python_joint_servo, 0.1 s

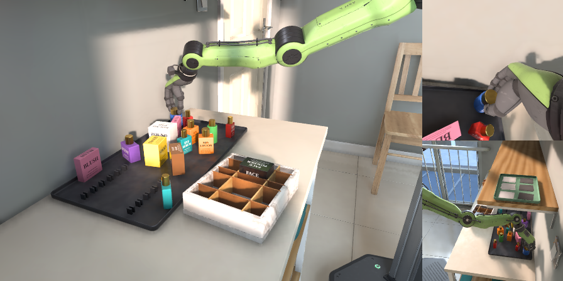R joints 43 42 38 -66 55, 530 -660 845, 0 0 -100, 17 -99 0, 32, tips 15 23 124, 24 69 126, 6 70 125, -10 40 65. Torso joints 687. Base. Camera 879 321 1189, -40 -82 -41, -89 45 -1
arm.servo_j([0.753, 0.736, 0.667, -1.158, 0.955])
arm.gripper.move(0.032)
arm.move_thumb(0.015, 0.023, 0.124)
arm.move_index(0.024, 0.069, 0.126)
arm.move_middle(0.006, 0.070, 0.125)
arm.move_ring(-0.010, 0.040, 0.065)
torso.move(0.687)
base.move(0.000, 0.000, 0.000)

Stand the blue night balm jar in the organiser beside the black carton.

arm.servo_j([0.754, 0.736, 0.666, -1.157, 0.955])
arm.gripper.move(0.016)
arm.move_thumb(0.016, 0.035, 0.122)
arm.move_index(0.023, 0.064, 0.125)
arm.move_middle(0.006, 0.065, 0.124)
arm.move_ring(-0.010, 0.040, 0.062)
